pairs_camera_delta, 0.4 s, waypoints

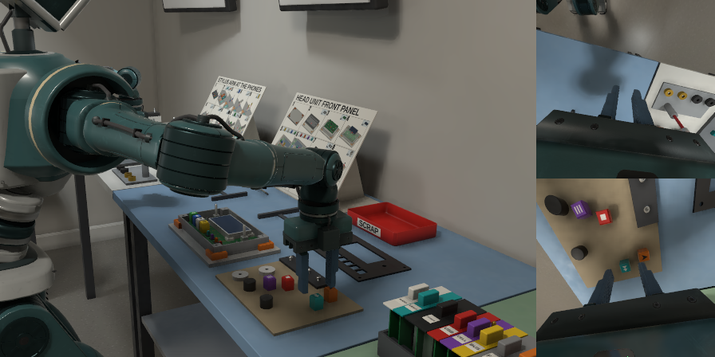R 85 182 1011, 0 96 28, 90 -12 41, 44. L -383 -75 1641, 0 96 27, -47 -24 85, 23. Base. Camera 507, 0 -96 -27

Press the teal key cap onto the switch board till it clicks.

R: position x=-1 y=+26 z=+6 rotation rx=+0.0 ry=-2.1 rz=-0.6 grip=-17 | L: position x=+0 y=+0 z=+0 | base forward=+0 left=+0 turn_left=+0.0
